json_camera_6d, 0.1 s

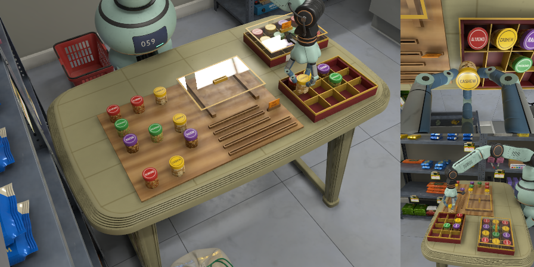R 350 -185 1417, 10 70 71, 99 -5 -10, 39, tips 0 -27 146, 26 15 146, -22 13 145. Base. Camera 1048, -6 -68 -73
{"arm": {"position": [0.350, -0.185, 1.417], "rotation": [0.040, -0.712, 0.701, 0.994, -0.045, -0.102], "gripper": 0.039, "thumb": [0.000, -0.027, 0.146], "index": [0.026, 0.015, 0.146], "middle": [-0.022, 0.013, 0.145]}, "base": [0.000, 0.000, 0.000]}

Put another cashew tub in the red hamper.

{"arm": {"position": [0.367, -0.194, 1.425], "rotation": [0.039, -0.713, 0.700, 0.993, -0.048, -0.104], "gripper": 0.024, "thumb": [0.000, -0.010, 0.138], "index": [0.004, 0.002, 0.135], "middle": [-0.002, 0.001, 0.135]}, "base": [0.000, 0.000, 0.000]}
